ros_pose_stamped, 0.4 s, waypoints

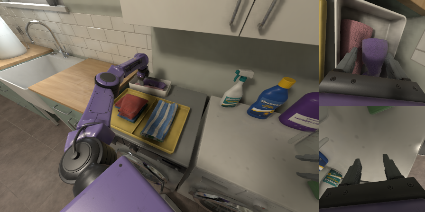R 579 -263 96, 16 37 -91, -92 -28 -27, 54. L 605 663 61, 23 25 -94, 88 36 31, 70. Base. Head 42 46. Camera 110 54 573, 52 46 -72, 67 -74 0
right_pose: {position: {x: 0.5785, y: -0.2634, z: 0.0964}, orientation: {x: -0.798, y: 0.567, z: 0.042, w: 0.202}}
right_gripper: {position: 0.0539}
left_pose: {position: {x: 0.6050, y: 0.6633, z: 0.0611}, orientation: {x: 0.540, y: 0.824, z: 0.169, w: 0.028}}
left_gripper: {position: 0.0699}
base: {forward: 0.0000, left: 0.0000, turn_left: 0.000}
head: {pan: 0.733, tilt: 0.804}

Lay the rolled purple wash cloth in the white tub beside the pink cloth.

right_pose: {position: {x: 0.5785, y: -0.2638, z: 0.0962}, orientation: {x: -0.797, y: 0.567, z: 0.043, w: 0.202}}
left_pose: {position: {x: 0.6068, y: 0.6633, z: 0.0529}, orientation: {x: 0.543, y: 0.822, z: 0.168, w: 0.023}}
base: {forward: 0.0000, left: 0.0000, turn_left: 0.001}
head: {pan: 0.730, tilt: 0.805}
